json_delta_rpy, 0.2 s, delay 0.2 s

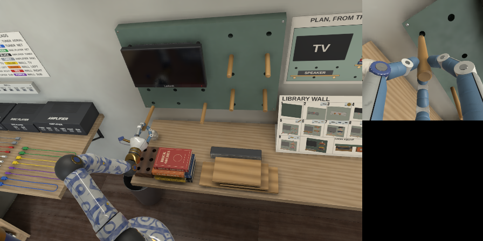R 663 169 200, 100 0 -1, 1 -86 51, 13, tips 0 -14 145, 15 8 146, -11 7 145. Base. Camera -135 -381 1186, 63 27 -73, 20 -96 -18

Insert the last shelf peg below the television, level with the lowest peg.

{"arm": {"position": {"x": 3.2, "y": 1.1, "z": -0.5}, "rotation": {"roll": 0.1, "pitch": -1.0, "yaw": 0.0}, "grip": 0.00}}
